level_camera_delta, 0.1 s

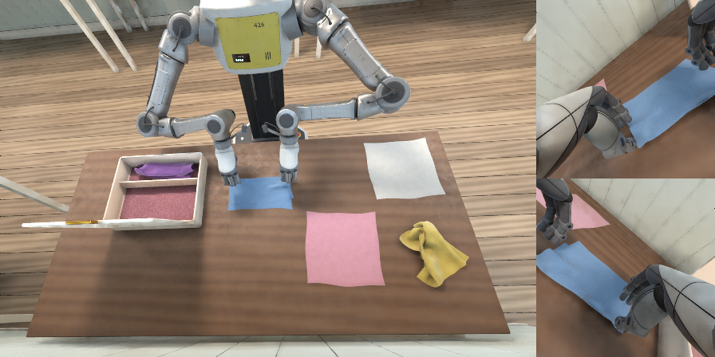R -212 935 478, 0 100 1, 10 1 -99, 30, tips 15 28 134, 25 74 135, 7 74 135, -11 74 131. L -11 933 479, 0 100 1, 1 -1 100, 29, tips 15 -28 134, 25 -73 136, 7 -73 135, -11 -74 131. Base. Camera 999, -8 89 44, 100 9 0

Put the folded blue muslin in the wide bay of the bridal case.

R506498496499486500503t500499500i500502500m500502500r500502500 L513496496500503501501t500501500i500499500m500499500r500499500 B500500500
